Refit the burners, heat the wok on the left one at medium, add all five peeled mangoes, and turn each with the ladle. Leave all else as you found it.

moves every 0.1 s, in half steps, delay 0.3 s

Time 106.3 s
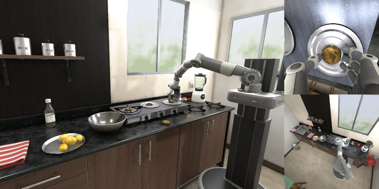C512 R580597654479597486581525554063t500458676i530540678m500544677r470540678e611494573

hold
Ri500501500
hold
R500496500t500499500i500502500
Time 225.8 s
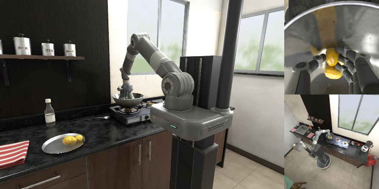C512 R466587569507600495425508566033t500472676i530522678m500529679r470522678e494469492

hold
hold
hold
Rt500504499i500501500m500495499r500500499
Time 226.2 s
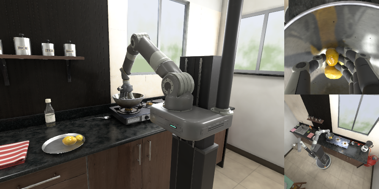C512 R466587569507600496425508566033t500472676i530522678m500529679r470522678e494469492

Rt500499499i500505500m500499499r500505500
Rt500495499i500509500m500502499r500509500
Rt500495499i500508500m500502499r500508500
Rt500495500
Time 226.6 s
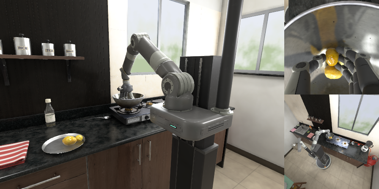C512 R466587569507600495425508566034t500472676i530522678m500529679r470522678e494469492

Rt500498500r500502500
hold
hold
hold
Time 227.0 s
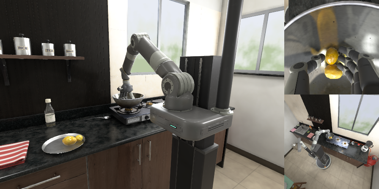C512 R466587569507600496425508566041t500467676i530531678m500531678r470531678e494469492

Rt500498500i500502500m500502500r500502500
R502480498
R502456498
R502432500
